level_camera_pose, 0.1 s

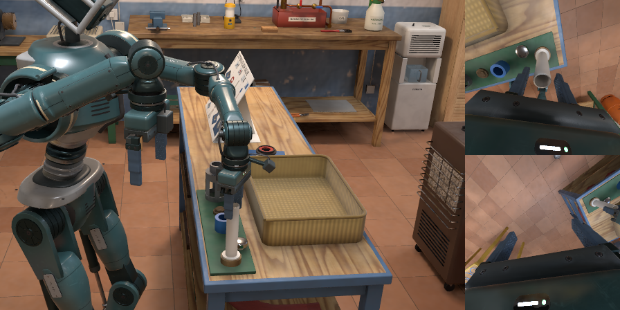R -142 482 1002, 0 100 0, 27 0 96, 110. L 30 730 1281, 0 100 0, -38 0 -92, 50. Base. Camera 899, 2 41 91, 100 -4 0
R464620501500600500527500596110 L508683570500600500462500408050 B500500500

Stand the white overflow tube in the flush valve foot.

L508688570500600500462500408050
